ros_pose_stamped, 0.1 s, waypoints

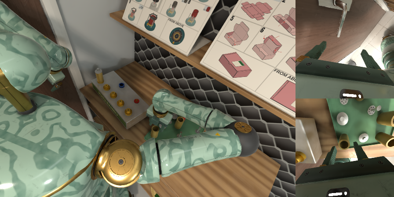R 365 -275 102, -1 0 -100, -27 -96 0, 54. L 310 251 283, 2 67 -74, -25 -72 -65, 110. Base. Camera -32 -308 772, 63 15 -76, 32 -94 8
right_pose: {position: {x: 0.3653, y: -0.2748, z: 0.1016}, orientation: {x: 0.991, y: -0.134, z: -0.006, w: 0.002}}
right_gripper: {position: 0.0540}
left_pose: {position: {x: 0.3096, y: 0.2507, z: 0.2829}, orientation: {x: -0.925, y: 0.123, z: 0.035, w: 0.357}}
left_gripper: {position: 0.1100}
base: {forward: 0.0000, left: 0.0000, turn_left: 0.000}

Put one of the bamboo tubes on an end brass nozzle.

right_pose: {position: {x: 0.3655, y: -0.2715, z: 0.0537}, orientation: {x: 0.991, y: -0.135, z: -0.005, w: 0.001}}
left_pose: {position: {x: 0.3097, y: 0.2514, z: 0.2829}, orientation: {x: -0.926, y: 0.123, z: 0.034, w: 0.355}}
base: {forward: 0.0003, left: -0.0004, turn_left: 0.001}
